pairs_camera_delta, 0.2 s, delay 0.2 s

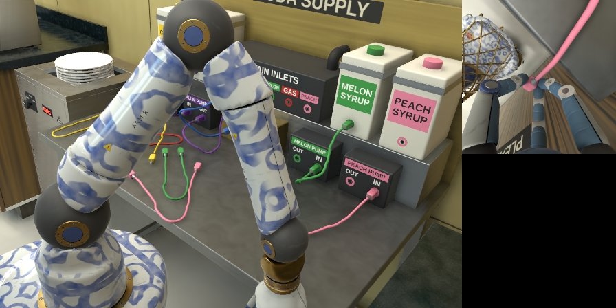R 90 336 784, 3 82 57, 88 25 -40, 12, tips 0 -29 147, 6 3 148, -6 3 148. Base. Camera 648, 4 -87 -49

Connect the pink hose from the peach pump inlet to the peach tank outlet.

position x=+0 y=-7 z=-4 grip=+17 thumb thumb_x=+0 thumb_y=+28 thumb_z=-15 index index_x=-37 index_y=-21 index_z=-35 middle middle_x=+35 middle_y=-19 middle_z=-33 | base forward=+0 left=+0 turn_left=+0.0
